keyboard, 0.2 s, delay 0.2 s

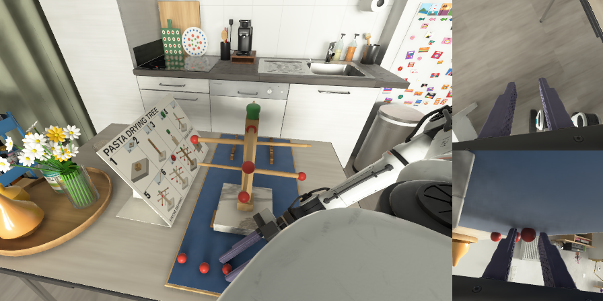R 5 529 235, -82 48 -31, 35 0 -94, 35. L -433 281 -101, -19 97 16, 47 -5 88, 36. Base. Head -50 36. Camera 555, 0 59 81, 100 0 0

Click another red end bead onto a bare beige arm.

R> x35
